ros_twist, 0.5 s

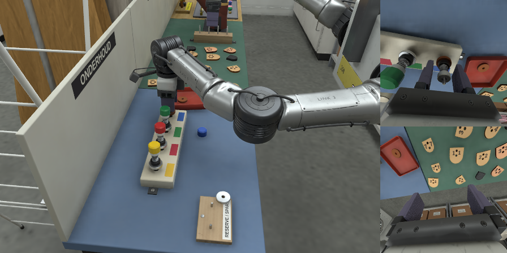R 528 -227 242, 0 0 -100, 0 -100 0, 94. L 639 103 81, 0 0 -100, 0 -100 0, 42. Camera 497 900 608, 8 -79 -61, -99 -10 1

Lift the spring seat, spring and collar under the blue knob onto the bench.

right_twist: {linear: {x: 0.000, y: 0.000, z: 0.000}, angular: {x: 0.00, y: 0.00, z: 0.00}}
right_gripper: {position: 0.094}
left_twist: {linear: {x: 0.001, y: -0.002, z: -0.021}, angular: {x: 0.00, y: 0.00, z: 0.00}}
left_gripper: {position: 0.042}
